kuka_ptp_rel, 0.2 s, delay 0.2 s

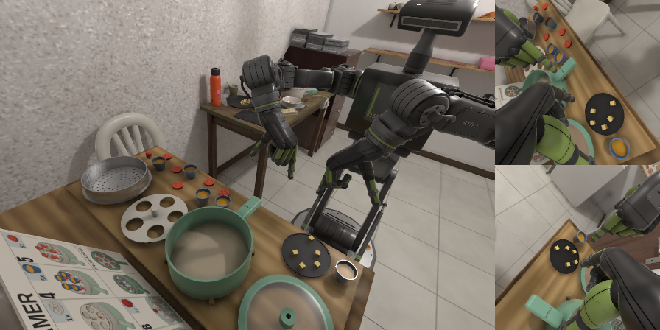R joints 96 28 -77 50 108 -87 -73, 613 -180 1041, 19 -13 -97, -6 99 -14, 72, tips 15 -12 123, 15 106 124, 6 43 74, -10 40 66, -21 39 60. L joints 100 4 -84 46 100 -82 -48, 602 9 1044, 16 31 -94, -7 95 30, 72, tips 15 12 123, 15 -106 124, 6 -43 74, -10 -40 66, -22 -39 60. Torso joints 383. Base. Camera 1043 37 1378, -67 -45 -59, -61 79 8

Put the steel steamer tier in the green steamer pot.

R: PTP_REL {A1 0.06, A2 0.31, A3 0.01, A4 0.80, A5 -0.02, A6 0.11, A7 0.47}
R: GRIP(71.6)
L: PTP_REL {A1 0.08, A2 0.48, A3 0.02, A4 0.96, A5 -0.03, A6 0.07, A7 0.49}
L: GRIP(71.6)
SET_base({forward 29.9, left -18.5, turn_left -2.26})
